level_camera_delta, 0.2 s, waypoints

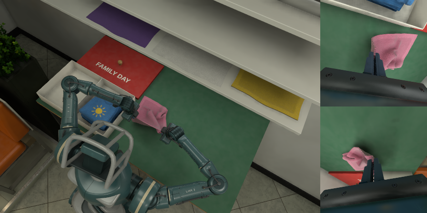R 90 1282 543, -25 90 37, -52 20 -83, 4. L -92 1283 652, 11 98 16, 51 -19 84, 3. Base. Camera 1420, 5 87 49, 100 -5 0

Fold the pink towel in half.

R513472480497500500496 L506472484499500501497 B500500500
